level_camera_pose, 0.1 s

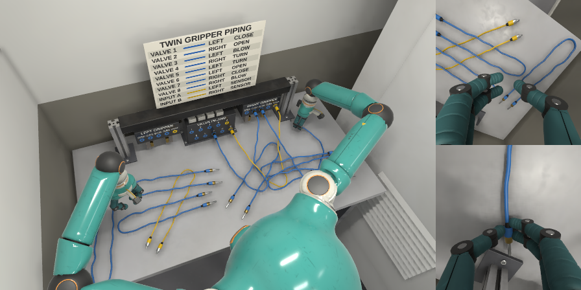R 405 1101 897, 0 100 0, -63 0 -77, 6, tips 0 -13 145, 12 9 146, -12 12 146. L -268 928 423, 0 100 0, -69 0 -73, 15, tips 0 17 146, 12 -16 146, -12 -15 147. Base. Camera 1128, 2 82 58, 100 -2 0
R601775474500600500437500423006t500500500i500500500m500500500 L433732356500600500431500427015t500500500i500500500m500500500 B500500500

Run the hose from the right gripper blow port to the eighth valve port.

R601765470489599508437499423000t500513495i500490496m500489496 L433732355i500499500
